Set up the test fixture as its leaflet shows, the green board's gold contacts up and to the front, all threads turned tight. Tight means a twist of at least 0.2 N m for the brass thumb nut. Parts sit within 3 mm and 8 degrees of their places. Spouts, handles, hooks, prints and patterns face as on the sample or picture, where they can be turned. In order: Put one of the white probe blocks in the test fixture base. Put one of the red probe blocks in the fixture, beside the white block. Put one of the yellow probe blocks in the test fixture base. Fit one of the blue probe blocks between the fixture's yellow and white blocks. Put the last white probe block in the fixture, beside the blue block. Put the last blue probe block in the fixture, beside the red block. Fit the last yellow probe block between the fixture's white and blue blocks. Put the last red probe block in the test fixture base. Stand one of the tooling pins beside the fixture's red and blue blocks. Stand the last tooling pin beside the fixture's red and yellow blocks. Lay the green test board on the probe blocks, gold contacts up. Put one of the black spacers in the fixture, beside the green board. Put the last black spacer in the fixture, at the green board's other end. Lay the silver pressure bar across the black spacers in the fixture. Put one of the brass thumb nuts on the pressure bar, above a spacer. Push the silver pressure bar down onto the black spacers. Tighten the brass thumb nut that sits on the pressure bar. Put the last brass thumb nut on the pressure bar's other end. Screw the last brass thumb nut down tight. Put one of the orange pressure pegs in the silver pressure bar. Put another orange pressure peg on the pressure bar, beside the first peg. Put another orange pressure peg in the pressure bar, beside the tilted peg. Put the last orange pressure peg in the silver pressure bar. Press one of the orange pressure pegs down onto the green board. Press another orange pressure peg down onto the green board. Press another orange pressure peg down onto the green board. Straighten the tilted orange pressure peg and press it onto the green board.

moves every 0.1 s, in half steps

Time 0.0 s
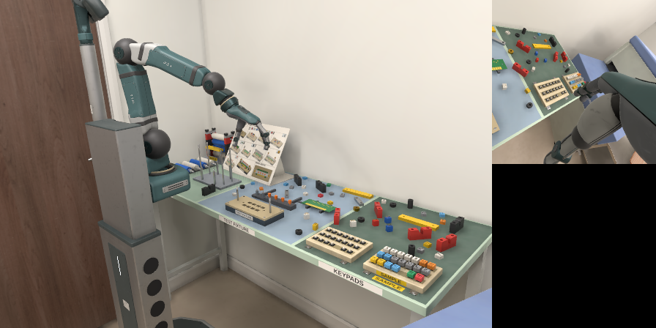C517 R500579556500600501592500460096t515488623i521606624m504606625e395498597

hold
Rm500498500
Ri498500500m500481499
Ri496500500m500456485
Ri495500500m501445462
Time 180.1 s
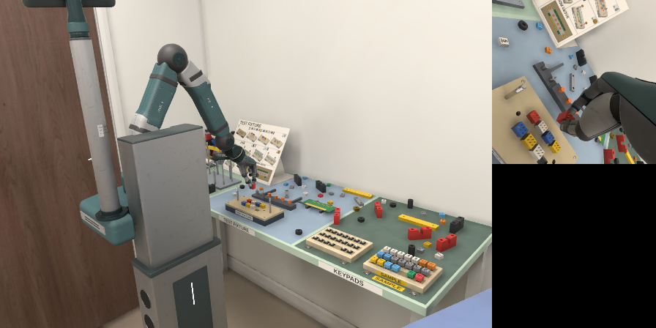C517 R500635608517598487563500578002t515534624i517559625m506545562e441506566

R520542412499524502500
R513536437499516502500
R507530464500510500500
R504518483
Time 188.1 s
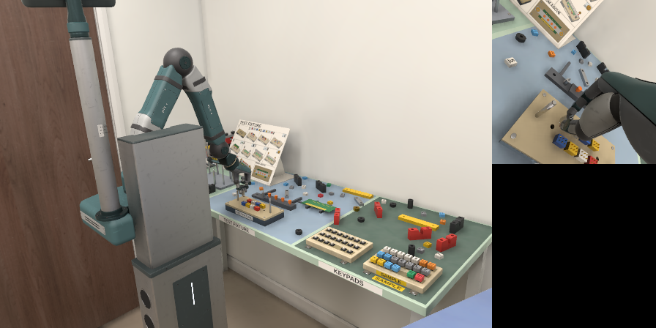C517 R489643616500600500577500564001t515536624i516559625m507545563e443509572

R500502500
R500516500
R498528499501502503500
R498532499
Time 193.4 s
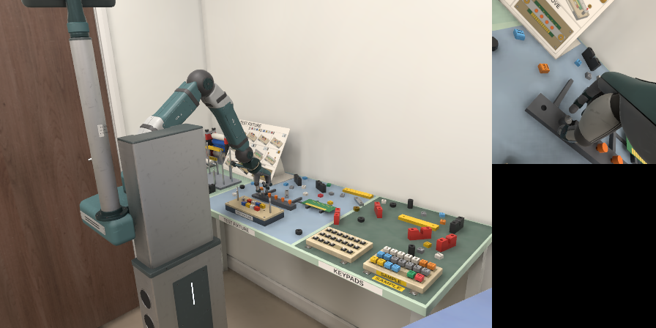C517 R511657642500600500574500567014t515526624i515568625m506543574e458528589

R500506500
hold
hold
Rt500504500i500495500
hold
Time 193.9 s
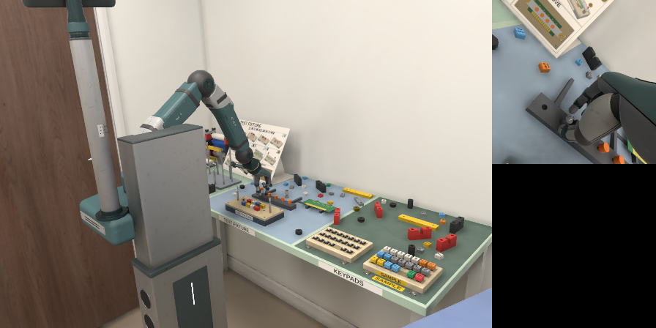C517 R511657642500600500574500567011t515528624i515565625m506543574e459529589

Ri500495500
Rt500503500i501495500
Rt500503500i501495500
Rt500503500i501495500
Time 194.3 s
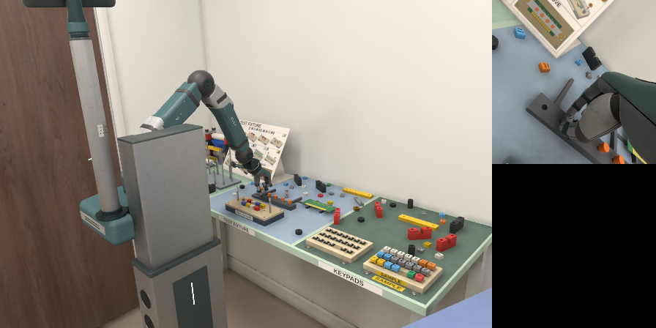C517 R511657642500600500574500567004t515532624i516560626m506543574e458529589

Rt500503500i500495500
R500498500t500501499i500498499
R500486500t501507498i501493497m500500498
R498472499500500500500t501512496i502489495m500500497
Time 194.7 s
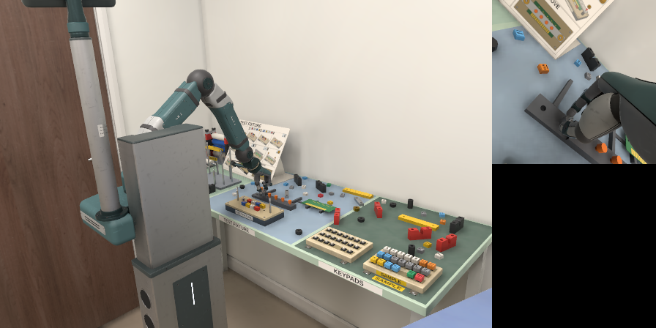C517 R511655642500600500574500567003t515532624i516557625m506543573e458528589

R486452496t501513496i502489496m500500497
R468442493500498500500m500500497
R445446490500494500500m500500497
R423460485500490500500m500500497
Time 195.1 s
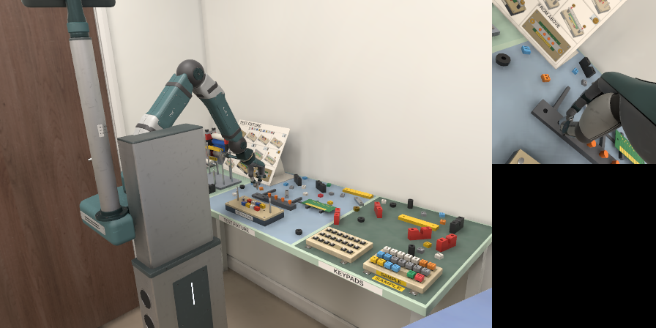C517 R503644640500600500572500570002t515533624i516557625m506544569e451519584

R418470486500490500500m500500497
R424476488499490502500
R441482492499492502500m500500497
R460488495
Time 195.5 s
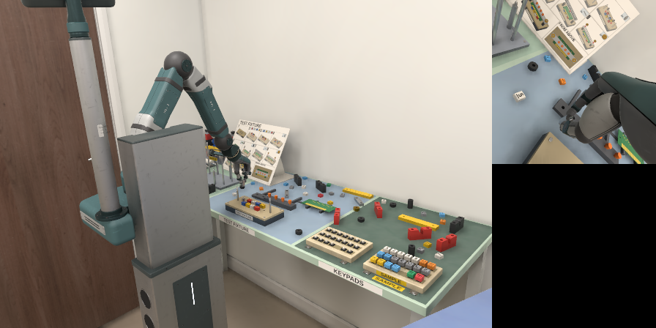C517 R489640637500600500568500574002t515533624i516557625m506544567e442512580

R479494498499498502500m500500497
R493498500
hold
Rm500501498
B499500500
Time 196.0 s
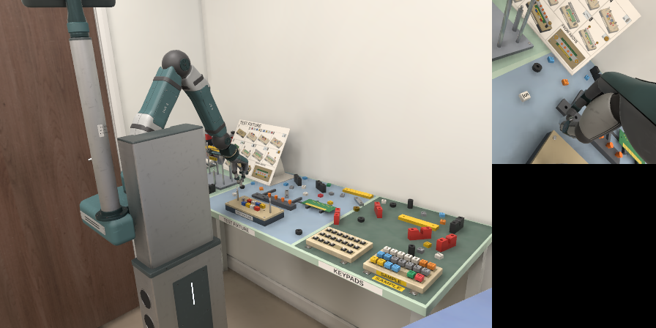C517 R487639637500600500567500574002t515533624i516557625m506544563e440511579

B493500499
B480500498
B465500496
B453500495
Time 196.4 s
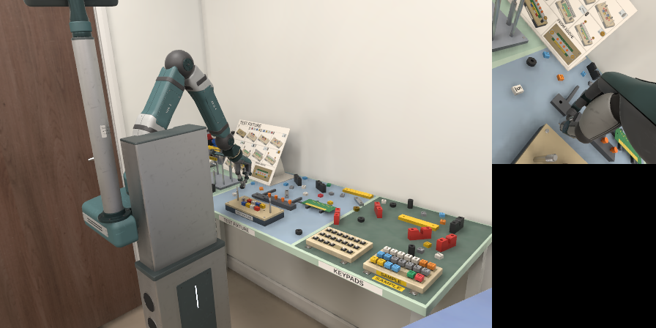C517 R492639631500600500567500574002t515533624i516557625m506545562e446511573

B444500494
B439500493
B439501493
B442501493
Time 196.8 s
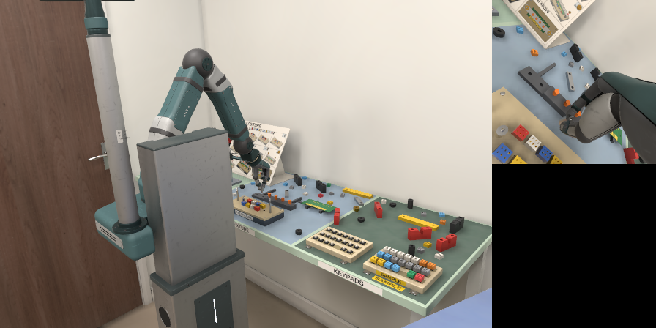C517 R512639611499600500569500573002t515533624i516557625m506545562e464511555

B448500495
B458500497
B471500497
B486500498
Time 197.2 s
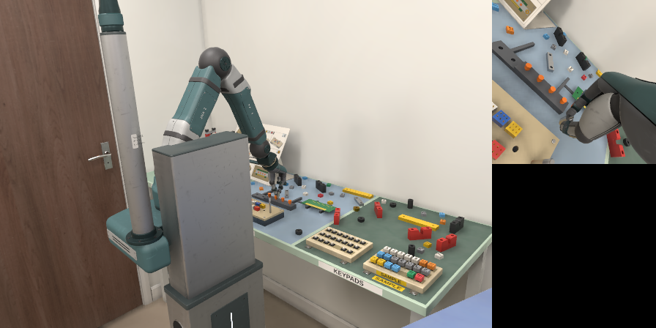C517 R526639597499600500570500572002t515533624i516557625m506545562e477511541

hold
hold
R484502499500498500500 B500500500
R468506493500496500500
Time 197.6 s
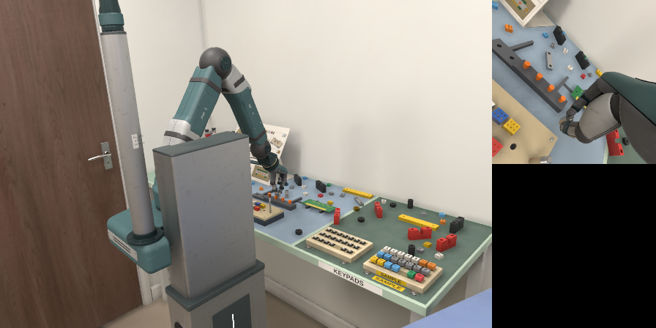C517 R525639596499600500569500572002t515533624i516557625m506545562e477510540

R443512491500492500500
R427518490499488502500
R436532491499490502500
R457542493499494502500
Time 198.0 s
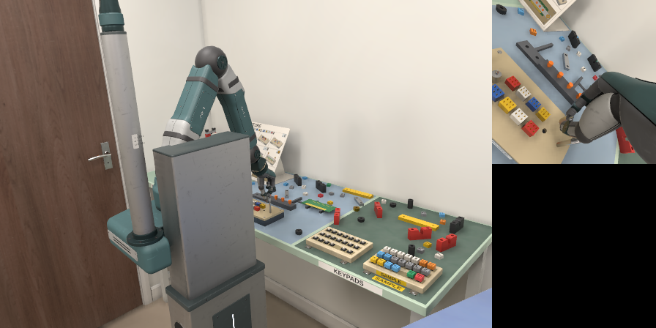C517 R513643594499600500564501577002t515533624i516557625m506545562e474510542

R478540497
R490530501500498500500
R497520501
R500514500
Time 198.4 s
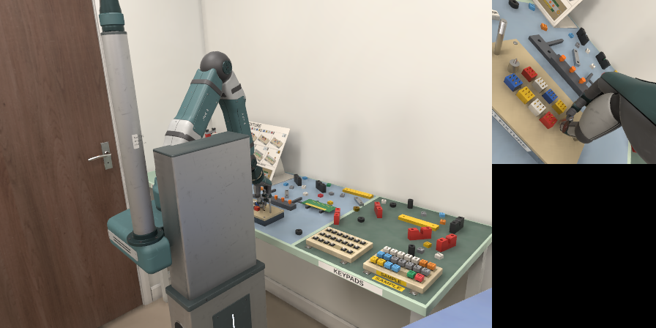C517 R510650593499600499563501578002t515533624i516557625m506545562e477514546

R502510501
R499508502
hold
hold
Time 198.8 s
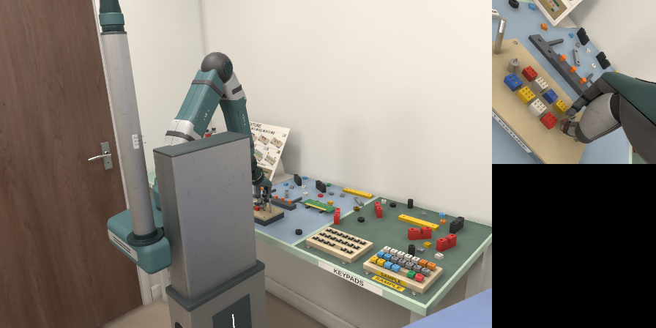C517 R510651594499600500563501578002t515534623i516557625m506545562e477514547

Rt503514496i502486495m500500501
R501506498500502500500t504523491i504477490
R501508498t505528488i505474487
R500512500i505474487
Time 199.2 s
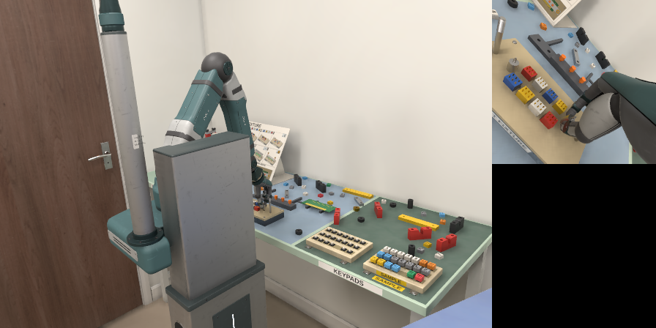C517 R510651593499600500563501577001t515534623i516556625m506545563e478514547

R500516500
R499520502i505474487
R499522502500502500500t503527488i505473486
R499520502
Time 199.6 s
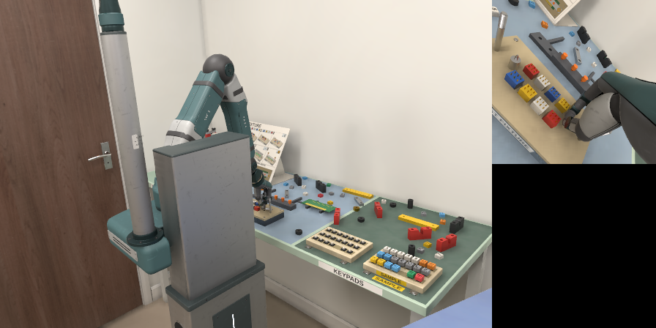C517 R510653593499600500563501577000t516541621i517550622m506545563e479516549

R498508499i504479489m500500499
R499502497500500500500i504480489
Rt500497503i499504503m500499511
Rt500498503i499503503
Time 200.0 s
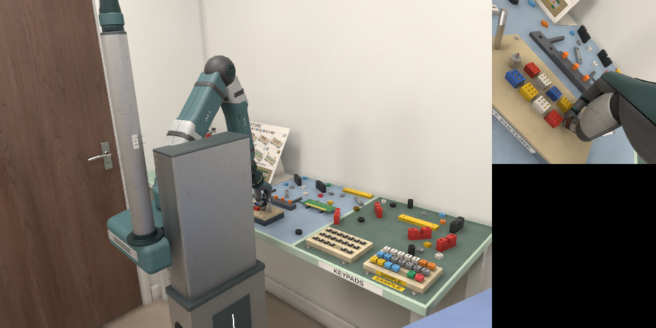C517 R510654594499600501564500577000t515540622i517549623m507544565e479517549

Rt500500503
Rt501503501i500500501
Rt500494500i499506501
R501500498t501483500i498522500
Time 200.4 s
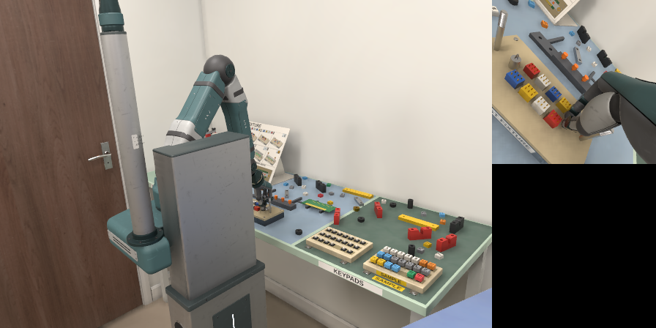C517 R510653594499600501564500577000t515540624i517552626m506544574e479516549

R500490500t501480499i498526498
R500478500t500487499i498527496
R501466498t500498500i500506498
R506448494500502500500i500494501
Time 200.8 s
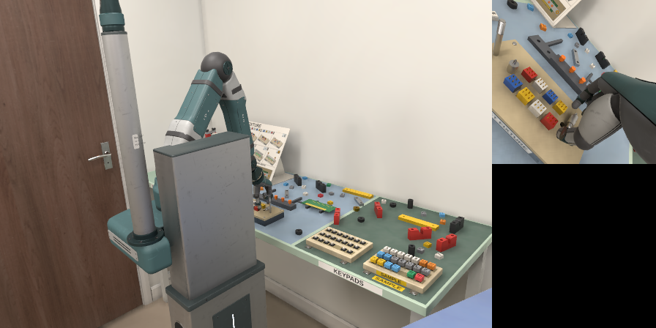C517 R510649594499600500564500577023t515522624i515578623m506544574e477513546

R511440488500504500500t500503501
R515450481500506500500i500494501
R517470478500508500500
R514488486
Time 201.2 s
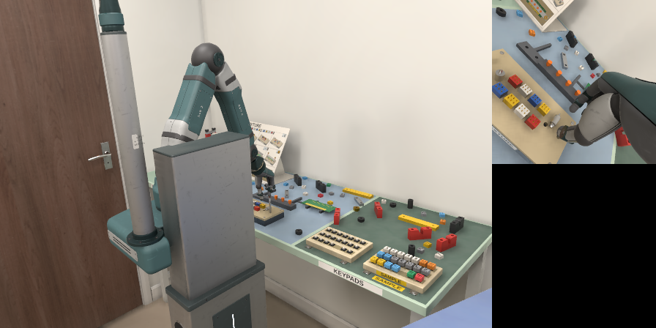C517 R512639590499600501567500574016t515525625i515569625m506544574e472507537

hold
hold
hold
hold
Rt500496500i500505501m499500504
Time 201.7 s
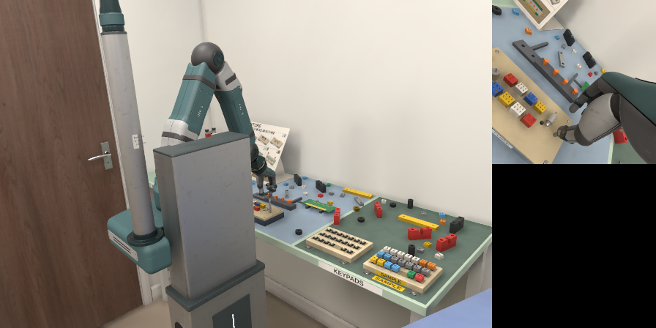C517 R513639589499600501567500574016t515525625i515569625m506544574e472507537

Rt499485501i501515502m499504521
Rt500472501i504528501m498526543
Rt500469498i508529498m499551544
Rt500478497i506521497m500556527
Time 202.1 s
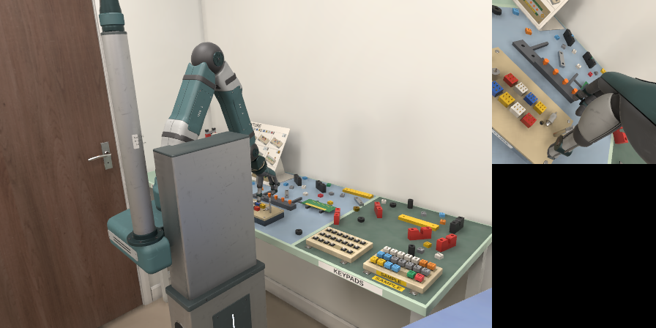C517 R513639589499600501567500574079t515495625i521599626m504579623e472507537

Rt500489497i505509497m502535507
Rm502517500
hold
hold
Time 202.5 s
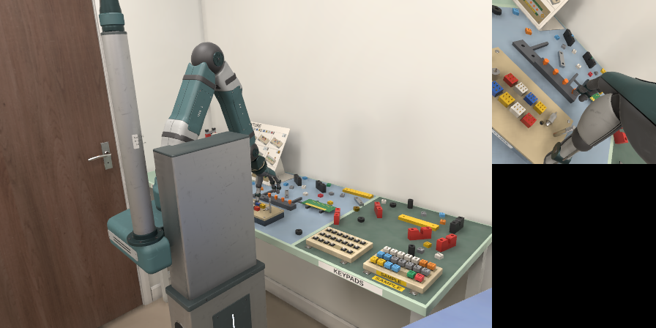C517 R513639589499600501567500574096t515488623i524606624m506606625e472507537

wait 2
R501506503502502501500t500512502i500490502m500493500
R501512506t500517501i500483501m500488500
R501514506501502503500i500485501m500488500
R501514506501504503500t500510500i500489500m500488500
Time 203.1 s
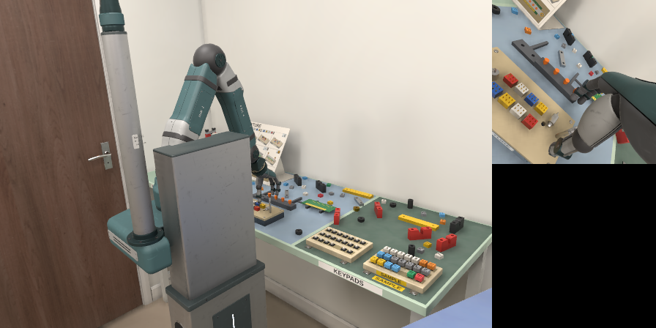C517 R513641590498600501568500573078t515501625i524592625m506597625e473508538

R501514506503504502500t500513500i500488500m500488500
R500514507t500507500i500489500m500488500
R500514507502502501500t500505500i500495500m500490500
R501516506502502501500t500503500i500497500m500495500
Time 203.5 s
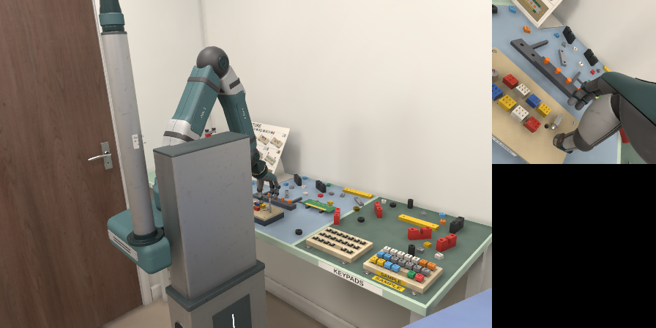C517 R513644592497600503570500571052t515513624i524578625m506581625e475510541

R502516504502502501500t500503500i500499500m500497500
R502516504502502501500t500501500
R501516503502502501500t500504499i500497499m500496499
R499516502t500502500i500499500m500499500
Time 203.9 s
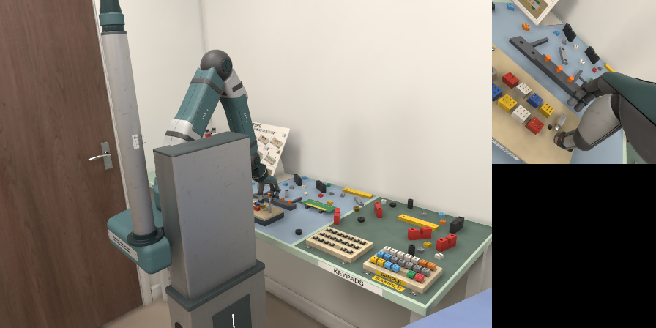C517 R514647593496600504571500570046t515516624i524577625m506577625e478513544

R499516502t500501500
R501516503i500501500
R500516500i500501500
R498516499
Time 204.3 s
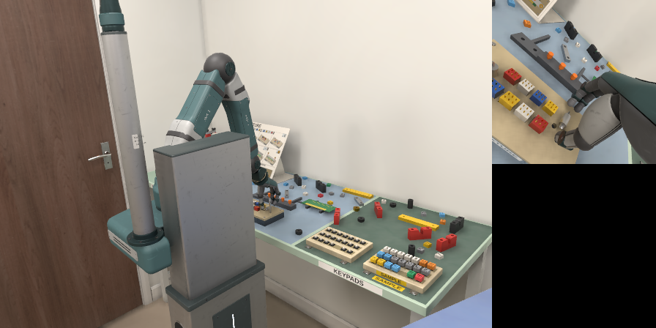C517 R514650593496600504571500570045t515517624i524577625m506577625e480515547

R500516500
R500514500
R500508500
hold
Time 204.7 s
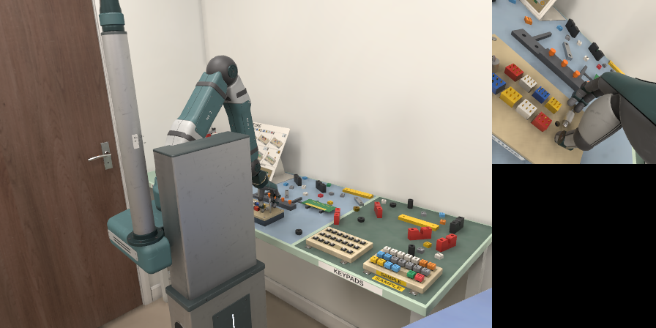C517 R514653593496600504571500570045t515517624i524577625m506577625e481517548

hold
R500504500t500505500i500495500m500496500
R500506500
Ri500495500m500496500
R498506499t500504500i500495500m500496501
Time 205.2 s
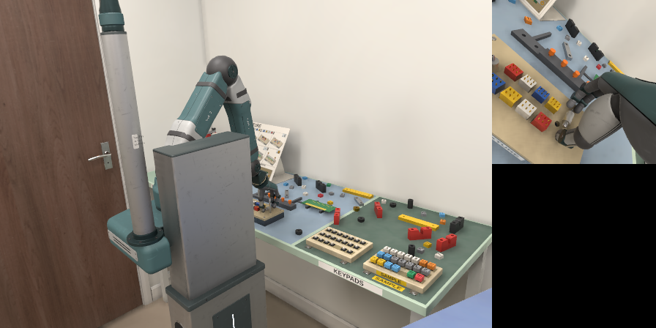C517 R514653593496600505571500570038t515520624i524572625m506574625e481517548

Rt500504500i500495500m500496501
Rt500505500i500495500m500496501
Rt500505500i500495500m500495500
Rt500505500i500495500m500495500
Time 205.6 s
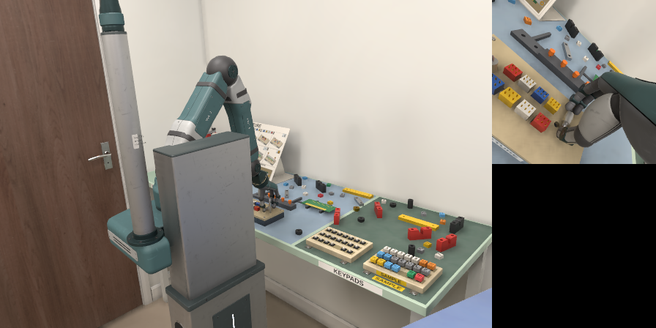C517 R514653593496600505571499570029t515524625i524566625m507570625e481517548

Rt500505500i500495500m500495500
Rt499500500i500499500m500496501
Rm500496501
Ri500501499m500495500
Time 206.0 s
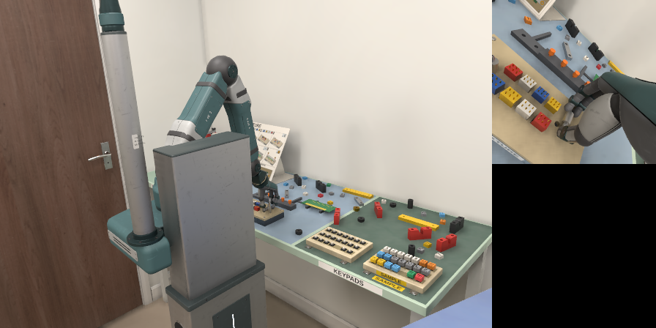C517 R514653593496600504571500570025t515524625i524564626m507565625e481517548

R498504499m500495500
R497498498t500502500i500499500m499500500
R497494498t500507499i499497500m500499500
R498490499t501511498i499495500m500498499
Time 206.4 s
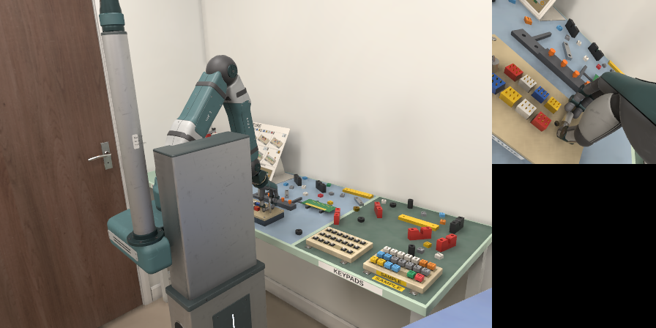C517 R514653593496600504571500570024t515525625i524564625m506564626e481516548

R500490500t500507498i499497499
hold
Rt500505499
hold
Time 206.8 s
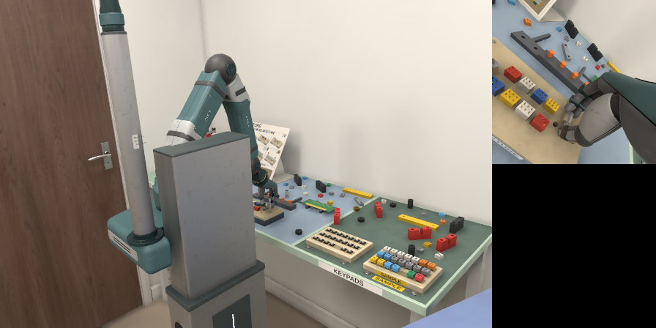C517 R514652593496600504571500570023t515526624i523564625m506564626e480516547

R500498500
R500486500t501507499
R502470501
R512450496499500497500m500496498
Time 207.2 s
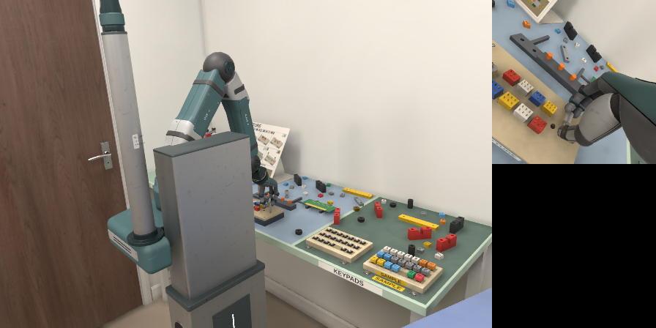C517 R514649593496600504571500570023t515526624i523564625m506564625e478513545

R526438491496498495500
R540436486494496491500i500496499
R554442483493494488500t500507498
R566460477491492484500t496508498
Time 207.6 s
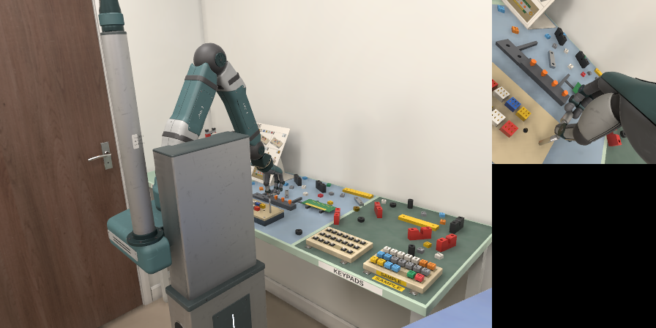C517 R522636590502600501569498572022t518526625i524564625m506562624e474507536

R572480471489490483500t496507498m500499499
R569506469489492483500t499506499i499497500m500498500
R564528468489494483500m500497499
R554550469492494487500t501507499i499496499m500496499
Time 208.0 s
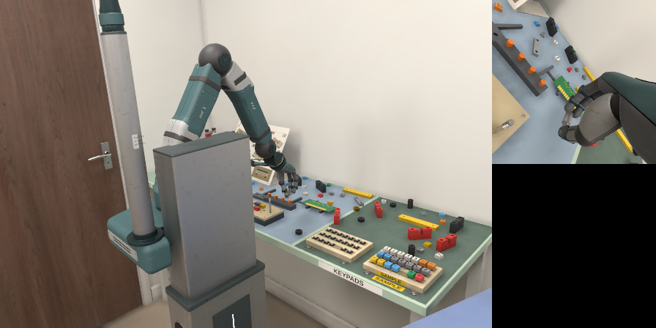C517 R537636584514599494565496576023t514526624i524564626m507564625e479509534

R545564472492496490500
R537572477494496491500
R532574481494496491500t502508498
R523566484
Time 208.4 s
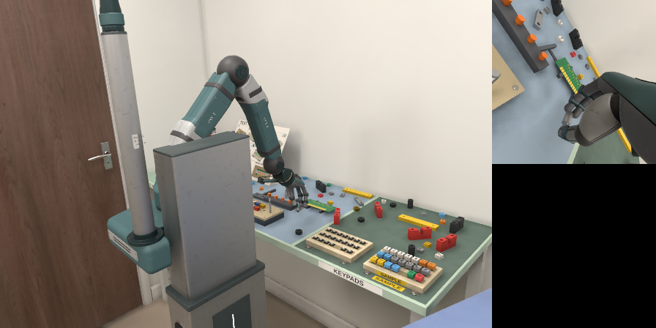C517 R545651579520597489562496579022t514526625i524563625m507563625e492519540

R514554490498498496500
R506538494
R502524497
R501516498
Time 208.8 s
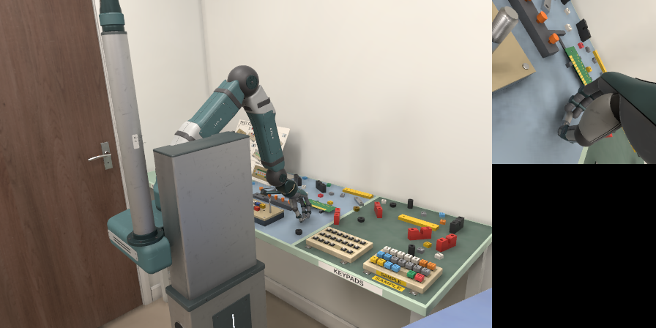C517 R547659578522597488561496579022t515526624i524564625m507563625e497525543

R498514499
R500508500
R500504500
hold
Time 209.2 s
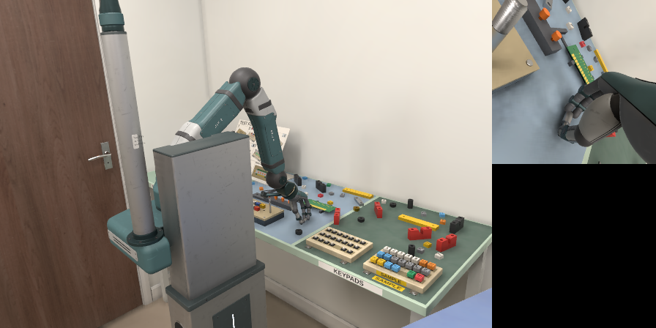C517 R547661578523597488561495579022t515526624i524563625m507563625e498527543

hold
Rt500504499i500499499m500498499
Rt500501500i500501500m500501500
Rt500498500i500502500m500502500
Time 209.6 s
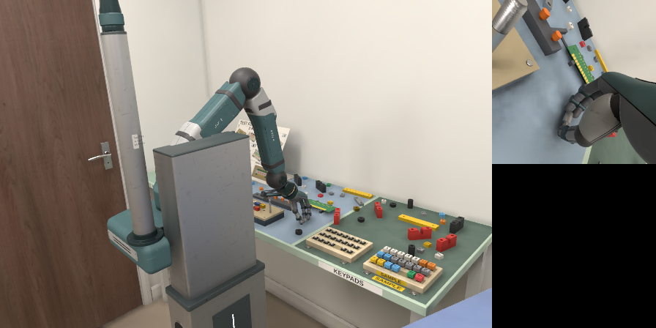C517 R547661578522597488561495579023t515526624i524564625m507564625e498527543

Rt500495500i500504500m500504500
Rt500489500i500512500m500512500
Rt500484500i500518500m500515500
Rt501483500i500517500m500510500
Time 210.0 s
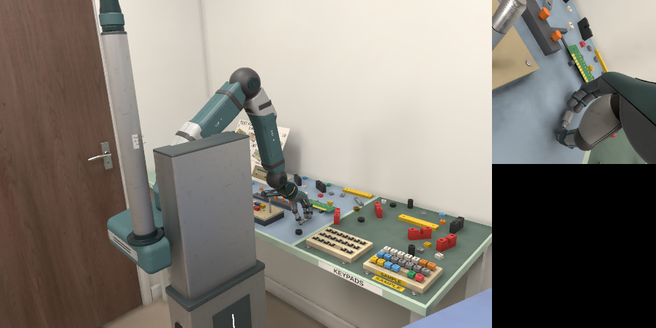C517 R547661578522597488561495579040t514519624i524575625m507575625e498527544

Rt501486500i500509500
Rt502489500i500499500
hold
Ri500496500
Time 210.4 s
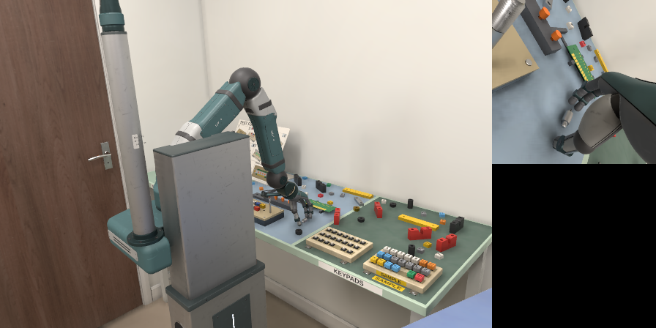C517 R548661578522597488561496579055t514509624i524580625m507579625e498527543

Rt502496500
hold
Rt502498500
Rt502498501
Rt503499501
Rt503500501
hold
R497496501t503500500
R497482501t503501500
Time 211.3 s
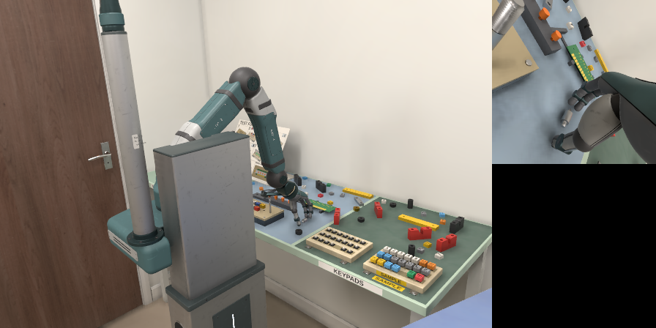C517 R547660578522597488561496579054t517510625i524579625m507579625e498526543

R497470501t500503500
R498464499t498504500
R500472500
R502486501
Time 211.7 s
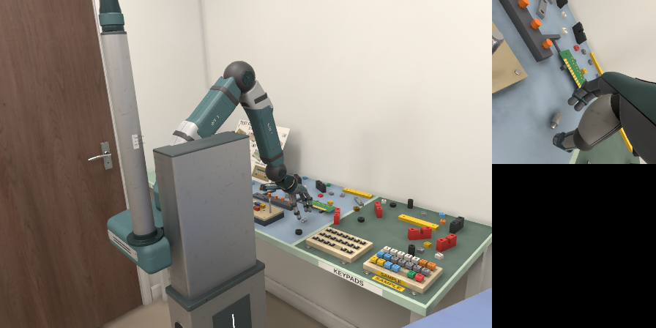C517 R547654578522597488561495579051t515513625i524579625m507579625e495522541

hold
R500500500
hold
Ri500501501
Rt499494501i498508502m499491497
Rt499485501i495517501m498474481
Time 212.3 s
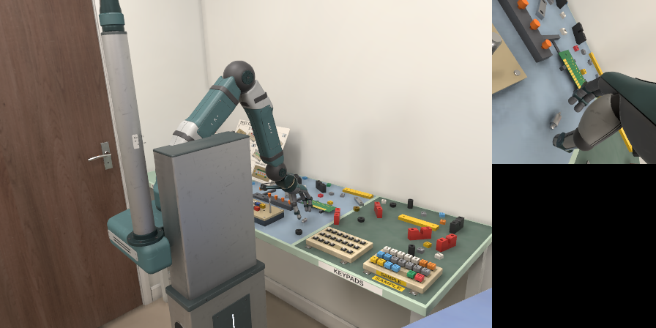C517 R547654578522597488561496579054t515510625i523585627m506573623e494521541

Rt500478499i494520499m499468462
Rt501481498i494517497m501477458
Rm501491471
Rm501499488
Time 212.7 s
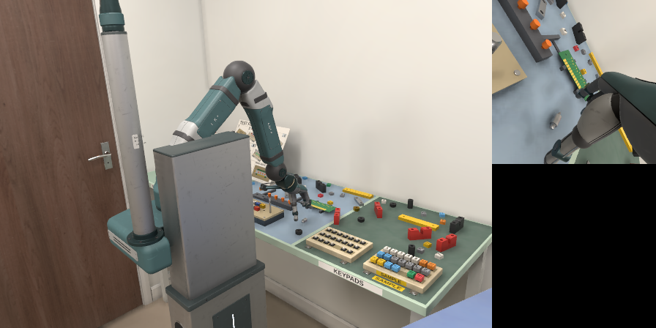C517 R547654578522597488561496579070t515489623i516605624m506544578e494521541

Rm500499495
hold
R500500500502502501500t499515501i499489501
R501498498505506503500t499516501
